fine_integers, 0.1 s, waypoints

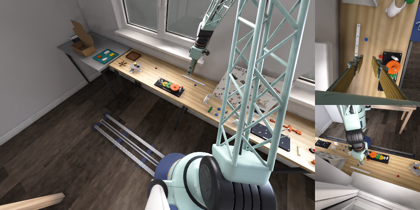R 852 -57 148, 0 2 -100, -83 56 1, 38. Base. Camera 49 214 804, 54 3 -84, 5 -100 0
85208,-5688,14784,-14781,27636,219,3834,0,0,0

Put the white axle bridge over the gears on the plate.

85986,-12967,14547,-14396,27957,-4,3833,7,23,1
